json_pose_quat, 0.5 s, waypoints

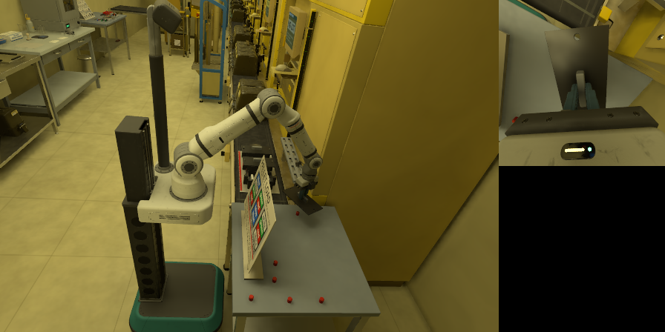R 615 110 129, -1 0 -100, 85 53 -1, 13. Base. Camera 209 -997 1048, 9 82 -56, 99 -3 10
{"arm": {"position": [0.615, 0.110, 0.129], "rotation": [0.003, -0.485, -0.874, 0.004], "gripper": 0.013}, "base": [0.000, 0.000, 0.000]}

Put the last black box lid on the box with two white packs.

{"arm": {"position": [0.475, 0.248, 0.162], "rotation": [0.031, -0.208, -0.978, -0.002], "gripper": 0.000}}
